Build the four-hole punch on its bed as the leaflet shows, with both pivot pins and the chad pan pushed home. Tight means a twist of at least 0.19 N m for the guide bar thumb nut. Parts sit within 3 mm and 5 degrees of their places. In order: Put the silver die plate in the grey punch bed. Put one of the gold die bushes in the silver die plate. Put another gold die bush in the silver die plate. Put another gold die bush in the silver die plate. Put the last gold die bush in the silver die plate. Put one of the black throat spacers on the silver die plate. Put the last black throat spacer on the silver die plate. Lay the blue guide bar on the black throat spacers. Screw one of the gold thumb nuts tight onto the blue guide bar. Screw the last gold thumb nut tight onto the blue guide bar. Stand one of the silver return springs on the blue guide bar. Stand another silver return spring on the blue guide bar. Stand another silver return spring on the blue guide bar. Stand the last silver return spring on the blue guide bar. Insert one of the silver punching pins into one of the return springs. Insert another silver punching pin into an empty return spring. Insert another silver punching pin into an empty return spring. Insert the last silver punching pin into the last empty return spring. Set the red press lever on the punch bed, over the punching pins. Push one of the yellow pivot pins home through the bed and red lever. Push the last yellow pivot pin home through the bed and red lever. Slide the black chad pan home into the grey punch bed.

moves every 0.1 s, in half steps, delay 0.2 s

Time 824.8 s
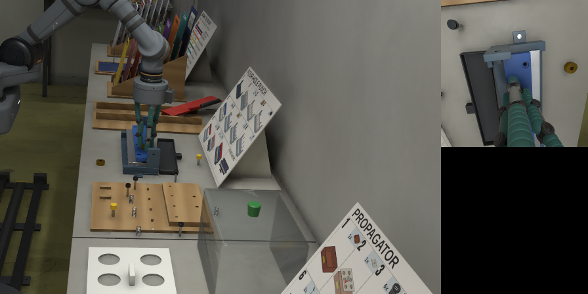C521 R463673689499600500424499435022e416564695

R498498498500608500500
R498498498500608500500
R498498498500606500500
R498498498500606500500
R498498498500606500500
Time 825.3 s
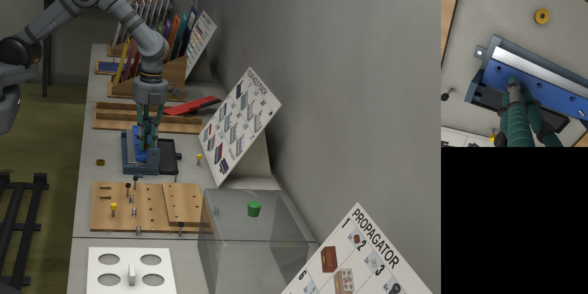C521 R463673688500600500408500540022e415565696

R498498498500608500500e494512504
R498498498500608500500
R498498498500606500500
R500498498500600500500
R500498498500562500500
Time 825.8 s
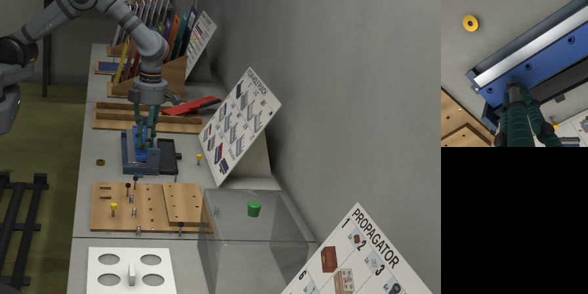C521 R463673688500600500486500599022e413567697

hold
R500498498500504500500
hold
hold
R500498498500452500510
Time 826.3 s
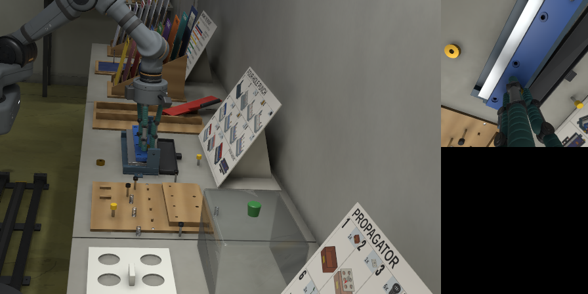C521 R463673688500600500514500599022e413568697

R500498498500408500500
R500498498500392500500
R500500502500392500500
R500500502500392500500
R500500500500394500500
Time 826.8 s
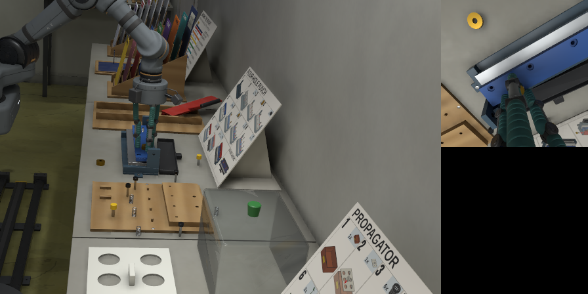C521 R463673688500600500443500582033e414566696

R500500500500394500500e500500500
R500500500500392500500
R498500502500392500500
R500502500500394500500
R502500500500394500500
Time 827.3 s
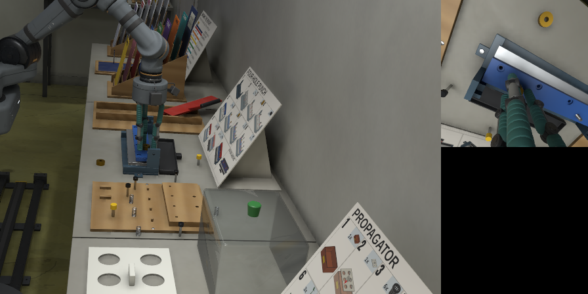C521 R463673688499600500400499494033e415565696

R500500500500394500500
R500500500500392500500
R500500500500392500500
R500500500500392500500
R500500500500394500500
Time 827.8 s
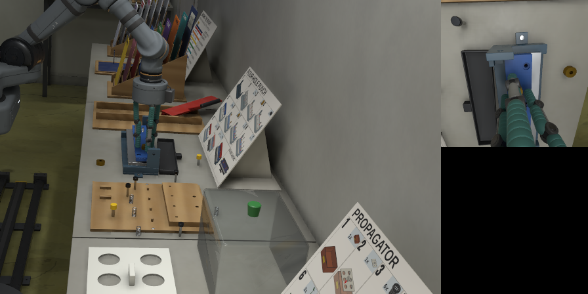C521 R463673688500600500452500412032e416563695

R500500500500394500500
R500500500500392500500
R500500500500394502500
R500500500500394500500e502500498
R500500500500394500500
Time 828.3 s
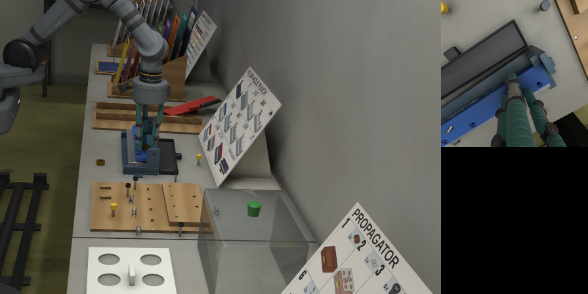C521 R463673688499600500550500413032e418561693

R500500500500392500500
R500500500500394500500
R500500500500394500500
R500500500500392500500
R500500500500392500500
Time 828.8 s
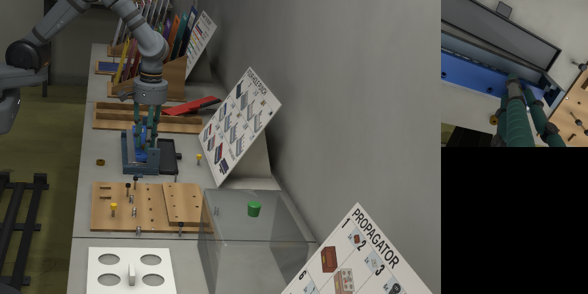C521 R463673688499600500599501486033e418560693

R500500500500394500500
R500500500500408500484
R500500500500484500500
R500500500500564500500
R500500498500600500500
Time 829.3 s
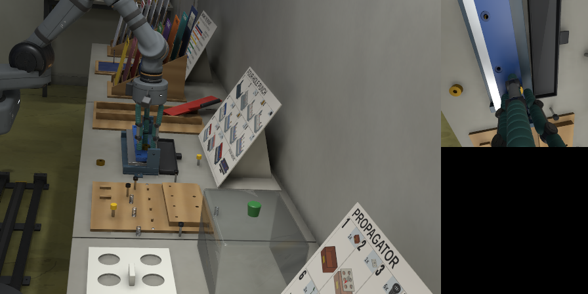C521 R463673688499600500573501568028e420558691

R500500498500608500500
R500500498500608500500e493510511
R500500498500608500500
R500500496500608500490
R500500496500606500500
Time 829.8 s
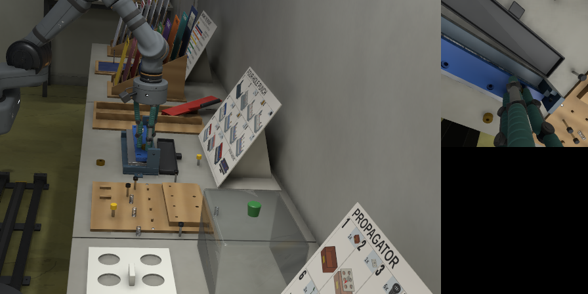C521 R463673689499600500596500471023e418560693

R500500496500608500500
R498500496500608500500
R498500496500606500500
R498500496500606500500
R498500498500606500500
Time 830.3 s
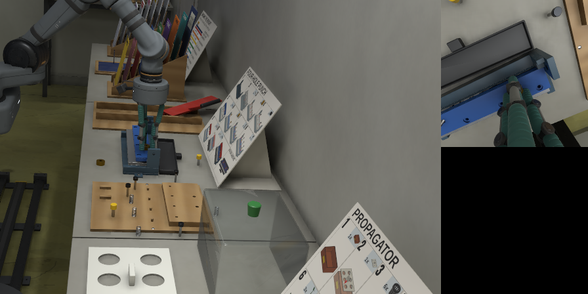C521 R463673689500600500535500406022e418561694

R498500498500608500500
R498500498500608500500e491514507
R498500498500606500500
R498500498500606500500
R498500498500608500500
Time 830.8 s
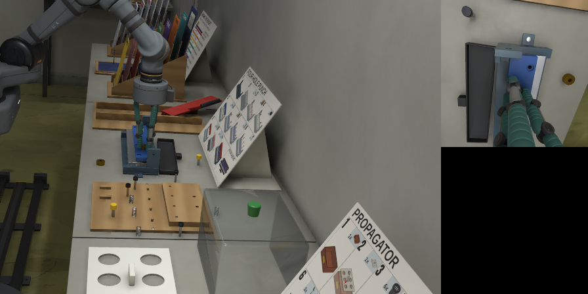C521 R463673689499600500432499427022e416564695

R498500498500608500500
R498500498500606500500
R498500498500606500500
R500500498500608500500
R500500498500608500500
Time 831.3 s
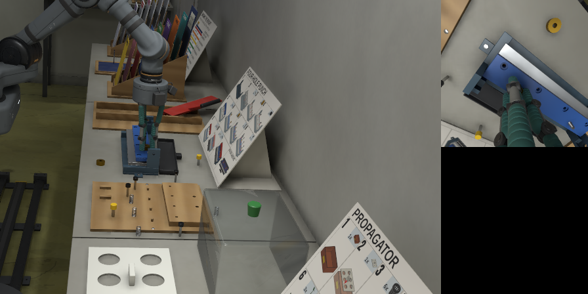C521 R463673688499600500402499519022e415565696

R500500498500606500500
R500500498500606500500
R500498498500606500500
R500498498500608500500
R500498498500600500500
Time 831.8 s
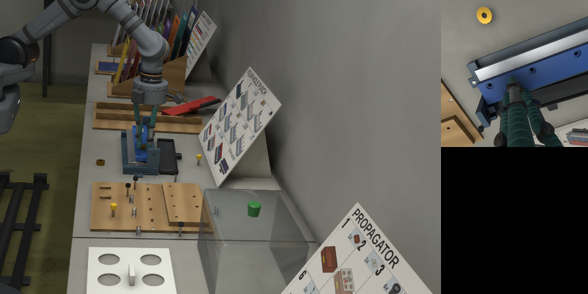C521 R463673689499600500456500590022e415567696

R500498498500562500500
hold
hold
R500498498500500500500
Re496508502
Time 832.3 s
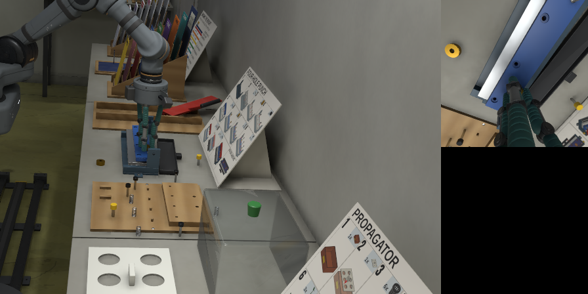C521 R463673689499600500513500599022e414568697

hold
hold
R500498498500454498510
R500498498500408498500
R500498498498392500500
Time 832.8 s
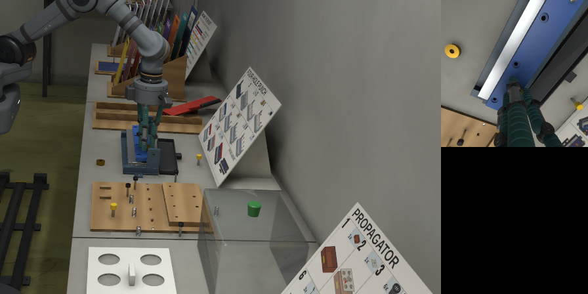C521 R463673689499600500509500600022e413569697

R500502500498392500500
R500502502500394500500
R500500500500394500500
R500498500500392500500
R500500500500394500500
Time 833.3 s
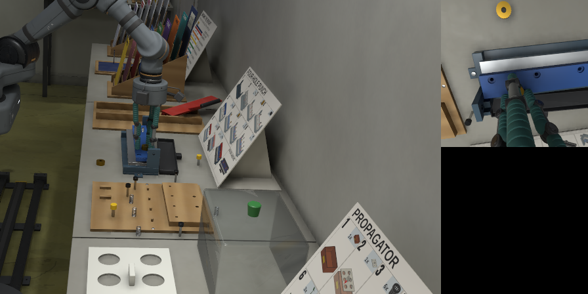C521 R463673688499600499415500553033e414566696

R500500502500394500500
R502500500500394500500
R500500500500394502500
R500500500500394502500
R500500500500394500500
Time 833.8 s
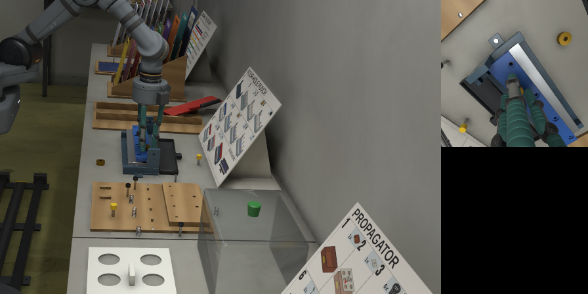C521 R463673688499600499410499456033e416564696

R500500500500394500500e502498498
R498500500500394500500
R500500500500394500500
R500500500500394502500
R500500500500392502500
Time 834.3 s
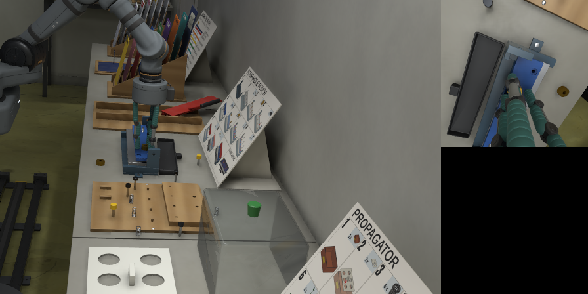C521 R463673688500600499490499400033e417562695

R500500500500392500500
R500500500500394500500
R500502500500394502500
R500500500500394502500e506500496
R500500500500394500500
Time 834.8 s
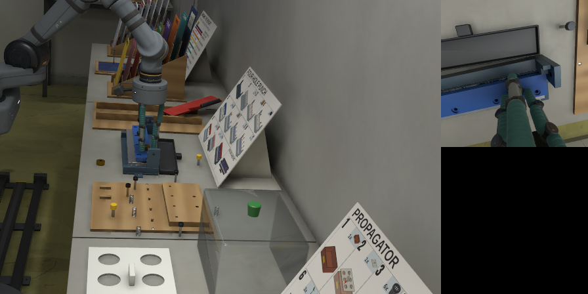C521 R463673688500600499573500431033e418561694

R500500500500394500500
R500500500500394500500
R500502500500394500500
R500500500500394500500
R500500500500408500483
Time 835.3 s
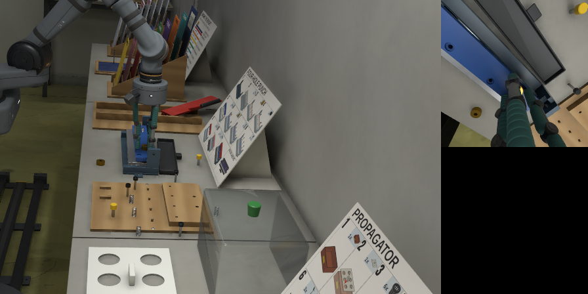C521 R463673688500600500594500535033e419559692

R500500500500484502500
R500500500500564502500
R500500498500600500500e493508509
R500500496500608498500
R500500496500610500500
